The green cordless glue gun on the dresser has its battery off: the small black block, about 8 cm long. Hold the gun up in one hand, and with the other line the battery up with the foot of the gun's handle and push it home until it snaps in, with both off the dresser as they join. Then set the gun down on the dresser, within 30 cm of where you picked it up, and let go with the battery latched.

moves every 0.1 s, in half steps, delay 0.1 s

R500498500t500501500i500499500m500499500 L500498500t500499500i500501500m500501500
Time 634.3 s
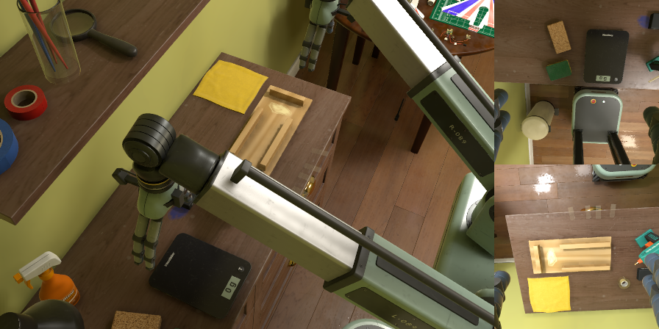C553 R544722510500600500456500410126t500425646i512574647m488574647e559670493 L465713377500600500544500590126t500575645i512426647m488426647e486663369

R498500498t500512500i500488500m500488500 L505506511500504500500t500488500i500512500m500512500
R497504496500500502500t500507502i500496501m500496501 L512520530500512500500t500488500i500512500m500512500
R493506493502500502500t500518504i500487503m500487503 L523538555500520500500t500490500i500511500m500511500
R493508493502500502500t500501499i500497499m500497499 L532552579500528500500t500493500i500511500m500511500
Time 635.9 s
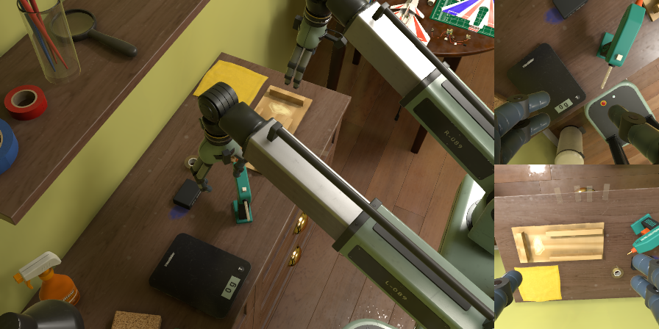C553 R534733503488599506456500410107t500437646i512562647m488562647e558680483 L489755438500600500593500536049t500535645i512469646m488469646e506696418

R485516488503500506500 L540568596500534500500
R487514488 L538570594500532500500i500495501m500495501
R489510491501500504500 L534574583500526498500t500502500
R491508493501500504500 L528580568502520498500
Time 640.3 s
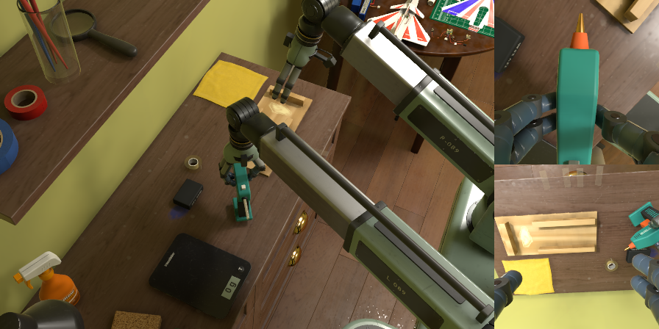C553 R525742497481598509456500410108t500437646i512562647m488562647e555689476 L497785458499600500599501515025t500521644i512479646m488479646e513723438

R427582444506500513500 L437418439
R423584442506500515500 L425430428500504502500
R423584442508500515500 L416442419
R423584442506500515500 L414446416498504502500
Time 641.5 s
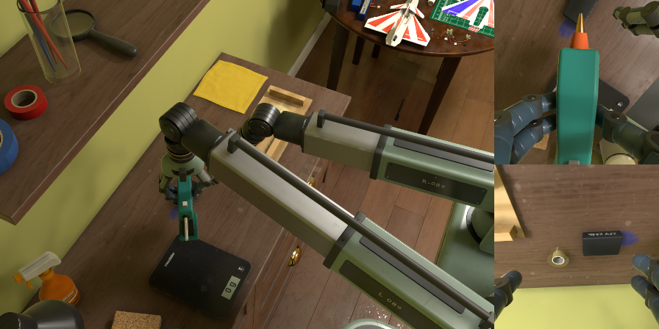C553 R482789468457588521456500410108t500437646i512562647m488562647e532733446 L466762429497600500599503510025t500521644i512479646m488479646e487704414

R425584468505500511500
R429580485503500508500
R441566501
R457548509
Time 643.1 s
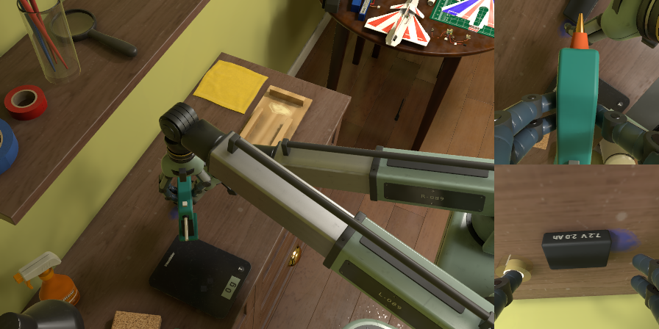C553 R466808465452585523456500410107t500437646i512562647m488562647e518750444 L466762429497600500599503510025t500521644i512479646m488479646e487704414

R485544508i500495500m500495500
R487544506i500495500m500495500
R492542503t500501500i500495500m500495500
R496536501t500502500i500495500m500495500
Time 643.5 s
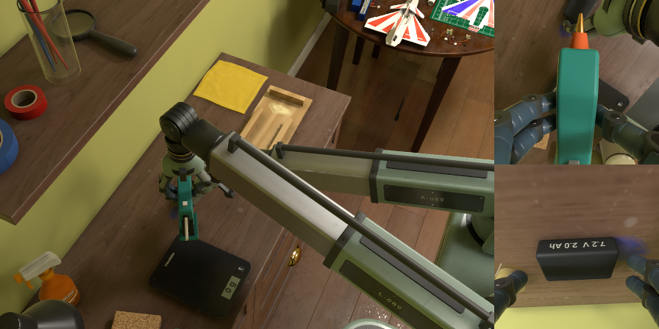C553 R464815467452585523457500410095t500443646i512555647m488555647e515757445 L466762429497600500599503510025t500521644i512479646m488479646e488703414

R498522500t500503500i500495500m500495500
R500510500t500503500i500495500m500495500
Rt500504500i500494500m500495500
Rt500504500i500494501m500495500
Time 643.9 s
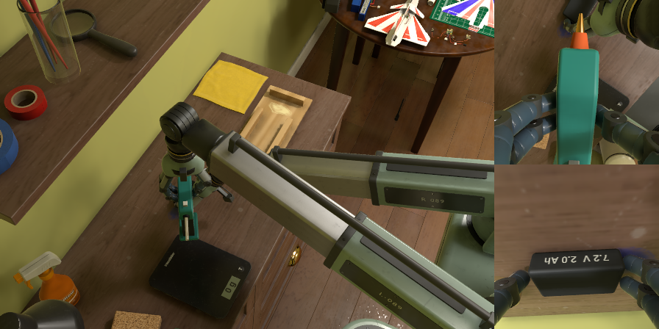C553 R463818467452585522457499410087t500446646i512552646m488549647e515760446 L466762429497600500599503510025t500521644i512479646m488479646e488703414

Rt500504500i500493501m500495500
Rt500503500m500501500 Lt500468485i500528488m500528488
Rt500501500m500501500
Rt500498500
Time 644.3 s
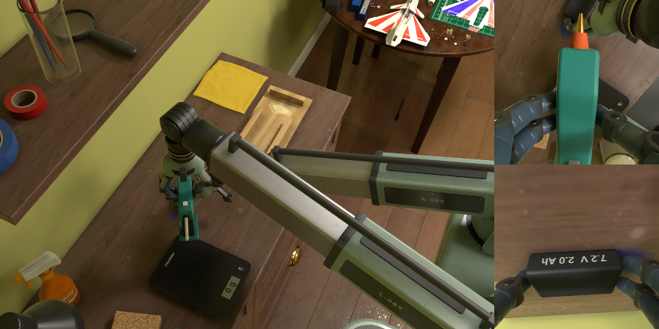C553 R463819467451585522457498410083t500449645i512551646m488547647e515760446 L466762429497600500599503510025t500521644i512479646m488479646e488704414

Rt500507500i500493501m500494500
Rt500523498i500481500m500482499
Rt500537493i500470497m500471496
Rt500537492i500466496m500467495
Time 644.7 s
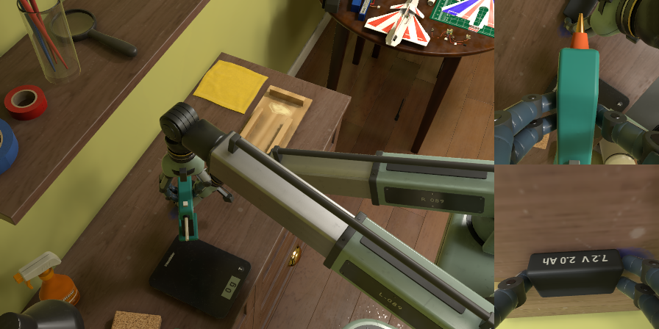C553 R463819466451585521457498410077t500454645i512549646m488547647e515760446 L466762429497600500599503510025t500521645i512479646m488479646e488704414

Rt500537491i500468496m500464493
R504502502t500537491i500467496m500463493
R510482497504498499500
R520460488504496499500
R533438466504488501500
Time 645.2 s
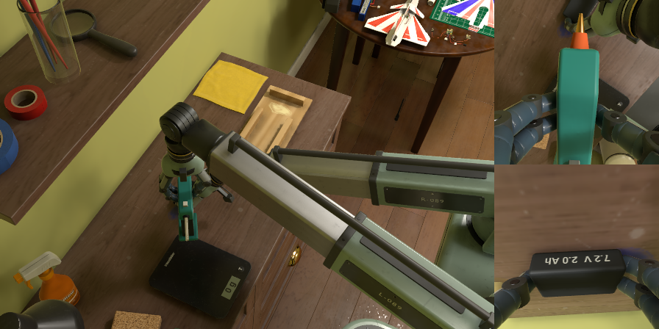C553 R464817466452585522457499410075t500454645i512547646m488547647e517757445 L466762429497600500599503510025t500521645i512479646m488479646e488704414

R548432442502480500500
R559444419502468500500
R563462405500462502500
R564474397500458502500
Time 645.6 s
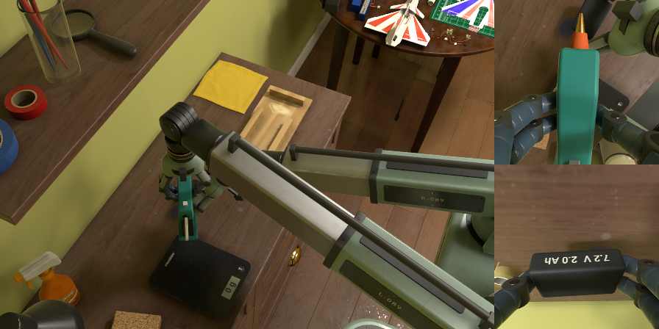C553 R472807455449584516471500404075t500454645i512547646m488547647e529749437 L466762429497600500599503510025t500521645i512479646m488479646e488703414

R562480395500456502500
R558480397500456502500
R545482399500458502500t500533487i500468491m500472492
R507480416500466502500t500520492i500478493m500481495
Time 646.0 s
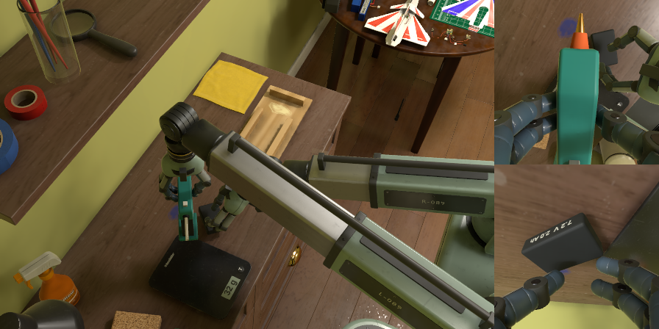C553 R484803434445583500500500400003t500492636i512515641m488511640e541746428 L466762429497600500599503510025t500521645i512479646m488479646e488703414

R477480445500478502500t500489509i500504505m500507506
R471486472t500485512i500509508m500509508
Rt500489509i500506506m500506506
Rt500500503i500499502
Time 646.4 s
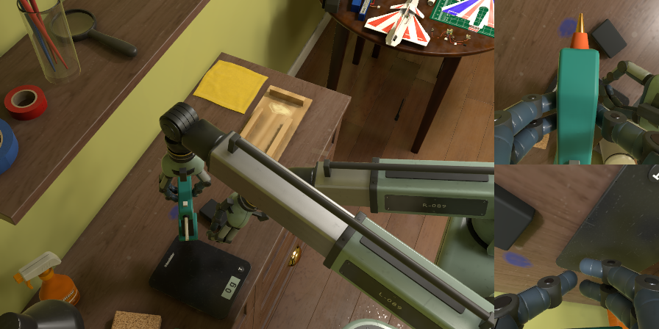C553 R480801427445583495510501400011t500486644i512515646m488513646e538744425 L466762429497600500599503510025t500521645i512479646m488479646e488703414

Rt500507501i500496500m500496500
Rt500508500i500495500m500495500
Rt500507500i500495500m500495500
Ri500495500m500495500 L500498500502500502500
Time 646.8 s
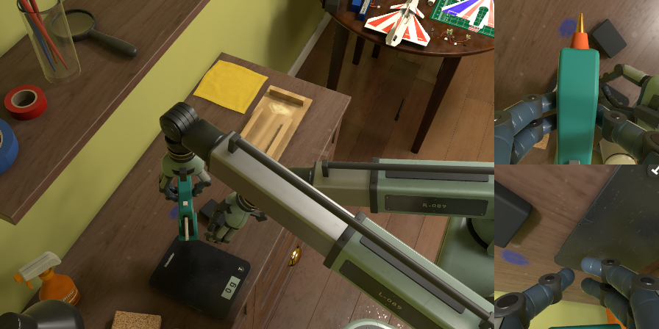C553 R480801426445583495510500400001t500492646i512511647m488510647e538744425 L466762429497600500599503510025t500521645i512479646m488479646e488703414

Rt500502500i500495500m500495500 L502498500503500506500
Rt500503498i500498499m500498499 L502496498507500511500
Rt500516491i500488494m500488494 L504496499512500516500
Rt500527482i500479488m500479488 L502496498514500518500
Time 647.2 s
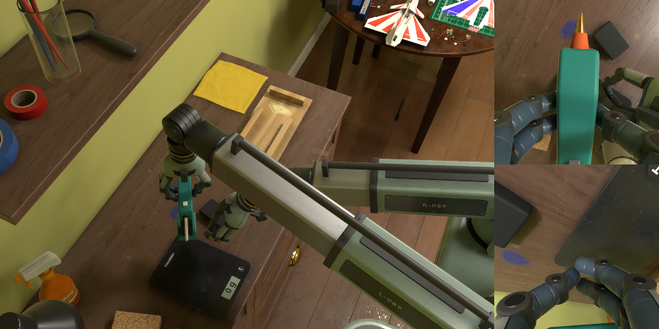C553 R480801426445583495510500400000t500496645i512506646m488506646e538744425 L466762429493600503599507510025t500521645i512479646m488479646e491704412

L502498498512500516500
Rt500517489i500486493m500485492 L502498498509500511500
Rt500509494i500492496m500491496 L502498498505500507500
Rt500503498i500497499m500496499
